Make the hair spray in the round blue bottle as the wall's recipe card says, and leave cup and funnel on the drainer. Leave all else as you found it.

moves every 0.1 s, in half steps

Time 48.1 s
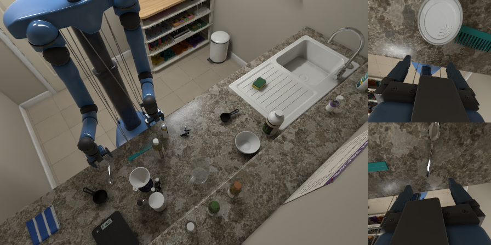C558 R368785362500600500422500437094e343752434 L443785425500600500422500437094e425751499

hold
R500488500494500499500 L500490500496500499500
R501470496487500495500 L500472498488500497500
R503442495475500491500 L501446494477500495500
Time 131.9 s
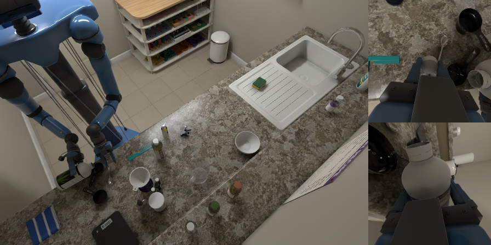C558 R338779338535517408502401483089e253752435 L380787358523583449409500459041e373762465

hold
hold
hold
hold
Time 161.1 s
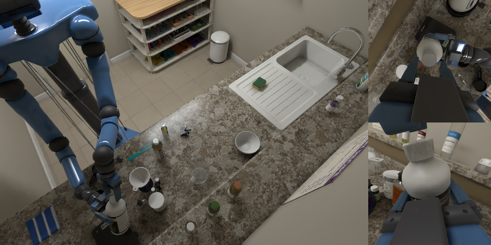C558 R414758285590498456461452421089e314751375 L411734301496587450412521543056e394716400

L474496555497508508500
L456540567496514512500
L447562573495516514500
L444564573494516515500
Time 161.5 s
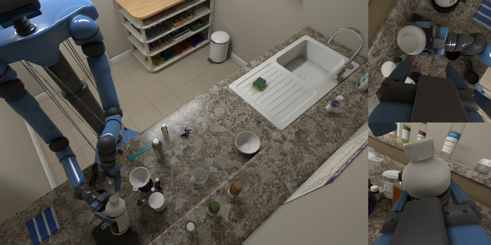C558 R414758285590498456461452421089e314751375 L402742316484584448415516551090e393731411

L444566573494516515500
L444564573494516515500
L443564575494518515500
L443564575494518515500
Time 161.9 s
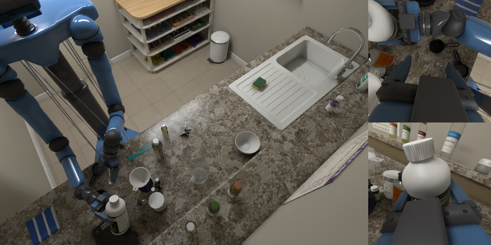C558 R414757285590498456461452421089e314751375 L389756331469578447421509560090e389747428

L444564573494516515500
L446564574494516515500
L446564574495516514500
L446562574495516514500
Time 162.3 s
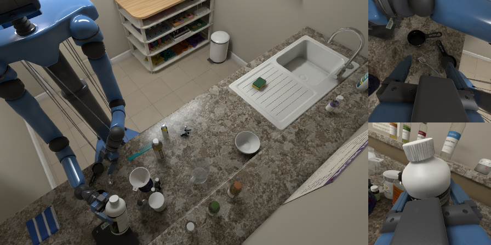C558 R414757285590498456461452421089e314751375 L377770347454572448428504569090e383757447

L444560573494518515500
L449558569494516515500
L461544553495512511500
L473530537497508508500
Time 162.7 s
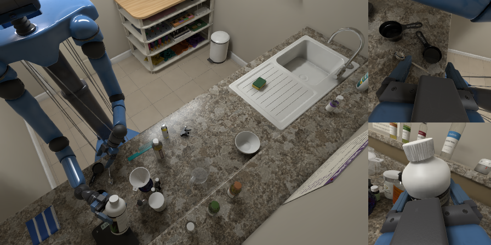C558 R414757285590498456461452421089e314751375 L368781361442565450435501576090e378761463

L486514519
hold
hold
L500500500
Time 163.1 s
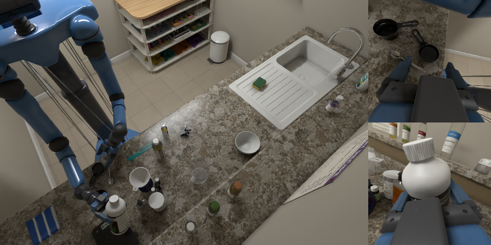C558 R414758285590498456461452421089e314751375 L367783362441564451436500577090e378762466

hold
L496502499
L492508494
L484518488
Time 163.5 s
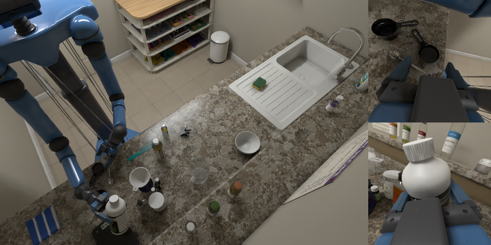C558 R414757285590498456461452421089e314751375 L366784361441564451436500577090e378762465

L477528481500502500500
L472532477
L472532474
L472530477
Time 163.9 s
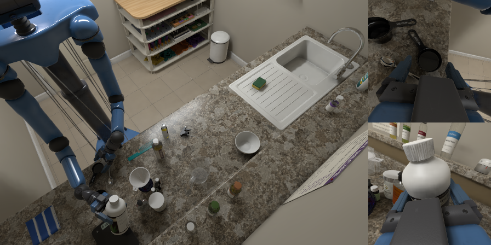C558 R414758285590498456461452421089e314751375 L360792355441564452437500577090e377761462

L477524483
L484514488
L489508495
L494504498
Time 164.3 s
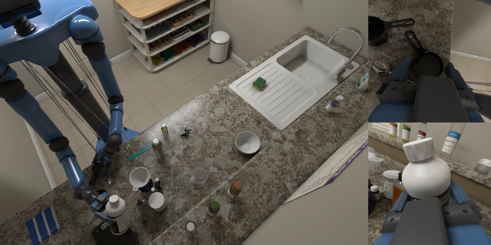C558 R414757285590498456461452421089e314751375 L356795353441564451436500577090e377761460

hold
hold
hold
L499500502500500500497
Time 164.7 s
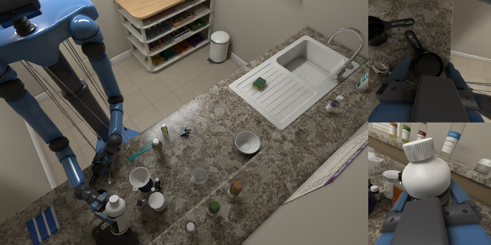C558 R414757285590498456461452421089e314751375 L356795353441564451436500577090e377761460

L499500502500500500496
hold
hold
L500498500500500500497
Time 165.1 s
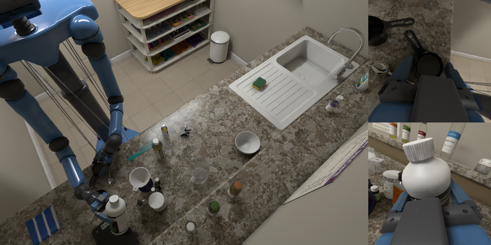C558 R414757285590498456461452421089e314751375 L356795353441564451436500577083e377761460

hold
L500498503500500500497
hold
L499498502500500500497
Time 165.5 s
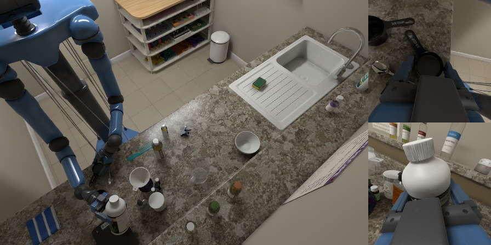C558 R414757285590498456461452421089e314751375 L356795353441564452436500577077e377761460

hold
L499500502498500499497
hold
L499498502500500500497
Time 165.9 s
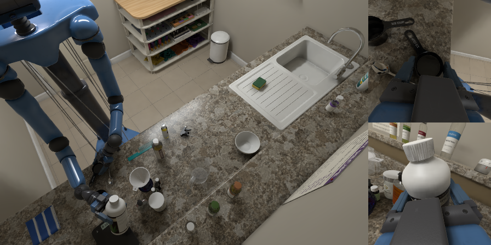C558 R414757285590498456461452421089e314751375 L356795353441564451436500577071e377761460

L500498500
L500498500500500500497
hold
L499500502500500500497
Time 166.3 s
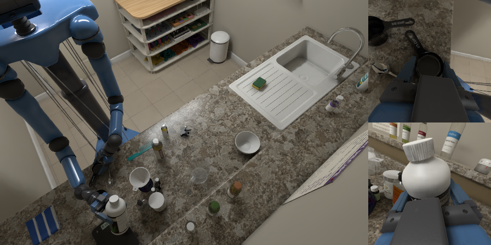C558 R414757285590498456461452421089e314751375 L356795353441564451436500577068e377761460

hold
hold
hold
hold
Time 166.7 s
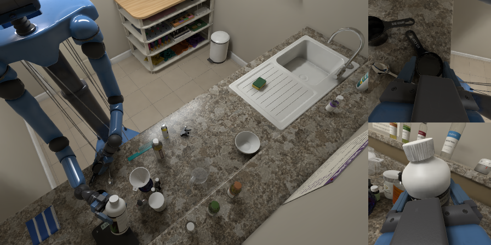C558 R414757285590498456461452421089e314751375 L356795353441564451436500577067e377761460

L499488502
L499476502
L500458500
L504444501
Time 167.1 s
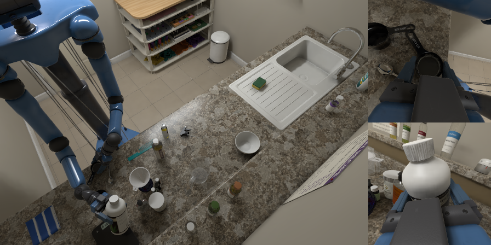C558 R414758285590498456461452421089e314751375 L356788353441564451436500577067e377761460

L513440502500498500500
L526444502
L540448502500498500500
L553450502500496500500
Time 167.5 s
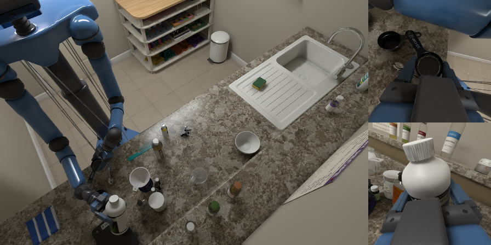C558 R414757285590498456461452421089e314751375 L364777353442565450435500576067e379760457

L558452503500494500500
L556452504500494500500
L556450504500496500500
L558452503500496500500
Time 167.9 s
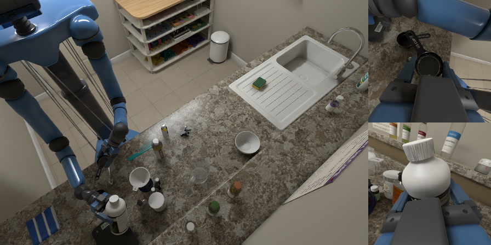C558 R414757285590498456461452421089e314751375 L377766354444565448432500573067e383759454

L558452503500494500500
L558452503
L558452503500496500500
L558452503500494500500
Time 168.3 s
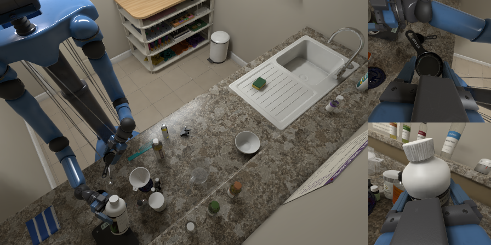C558 R414758285590498456461452421089e314751375 L390756354446564446429500570067e388757448

L556452504500494500500
L556452504500496500500
L558452503500496500500
L558452503498494499500
